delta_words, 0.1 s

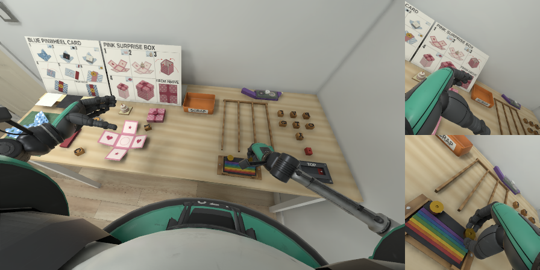R 209 573 248, 0 100 1, 2 -1 100, 17, tips 15 31 123, 24 63 125, 6 63 125, -10 43 56, -22 42 51. L -279 333 303, 88 34 33, 33 4 -94, 96, tips 15 12 123, 21 -106 124, 4 -106 125, -13 -107 122, -28 -104 102. Base. Camera 618, 0 84 55, 100 0 0

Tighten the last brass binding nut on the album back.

R down 1 cw 10 close 15t503527489i497485495m499484493r500500500l500500500 L right 0 B500500500
